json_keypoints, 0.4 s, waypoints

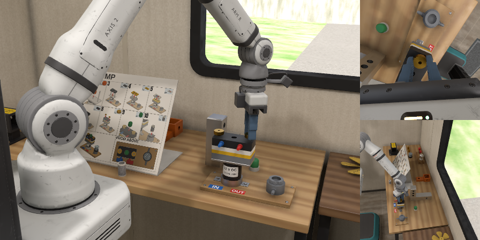R 511 -271 170, 0 -1 -100, -85 -53 0, 24. Base. Camera -508 -542 566, 85 40 -33, 43 -90 1
{"arm": {"points": [511.0, -270.1, 290.0, 529.7, -258.9, 170.0, 492.2, -282.6, 170.1]}, "base": [0.0, 0.0, 0.000]}

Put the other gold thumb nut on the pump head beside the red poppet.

{"arm": {"points": [511.6, -270.3, 289.8, 528.5, -273.8, 169.8, 493.7, -267.7, 169.9]}, "base": [0.2, 0.0, 0.000]}
